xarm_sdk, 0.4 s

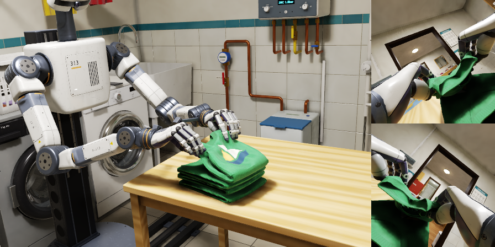R 762 -119 923, 81 17 -56, 55 12 83, 2, tips 15 34 126, 22 51 126, 3 51 126, -13 47 122, -28 49 109. L 774 8 922, 73 -39 -56, -49 26 -83, 0, tips 16 -43 123, 25 -57 126, 4 -55 125, -12 -48 121, -28 -50 109. Base. Camera 1397 -950 1314, -61 74 -28, 78 62 -7
right.set_servo_cartesian([761.8, -118.5, 922.9, 124.0, 0.2, 102.0])
right.set_gripper_position(16)
right.move_thumb(15.4, 34.3, 125.5)
right.move_index(22.0, 51.2, 126.0)
right.move_middle(2.6, 51.0, 125.6)
right.move_ring(-12.5, 47.0, 121.5)
right.move_little(-27.7, 48.7, 109.1)
left.set_servo_cartesian([774.1, 8.1, 921.9, -123.9, -0.1, -118.2])
left.set_gripper_position(0)
left.move_thumb(15.7, -42.7, 122.7)
left.move_index(24.9, -56.8, 126.3)
left.move_middle(3.5, -55.2, 125.1)
left.move_ring(-12.1, -48.0, 121.3)
left.move_little(-27.6, -49.9, 109.3)
base.move(0.0, 0.0, 0.0)

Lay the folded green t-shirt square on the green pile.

right.set_servo_cartesian([756.0, -117.8, 913.6, 124.1, 0.2, 102.0])
right.set_gripper_position(0)
right.move_thumb(20.5, 76.2, 104.5)
right.move_index(18.2, 28.9, 115.4)
right.move_middle(4.6, 40.5, 120.1)
right.move_ring(-12.5, 46.4, 121.5)
right.move_little(-27.6, 48.7, 109.1)
left.set_servo_cartesian([767.1, 9.7, 913.0, -123.9, 0.0, -118.2])
left.move_thumb(20.0, -72.8, 105.7)
left.move_index(19.3, -35.8, 116.9)
left.move_middle(4.7, -44.2, 119.9)
left.move_ring(-12.1, -48.7, 121.2)
left.move_little(-27.5, -49.9, 109.3)
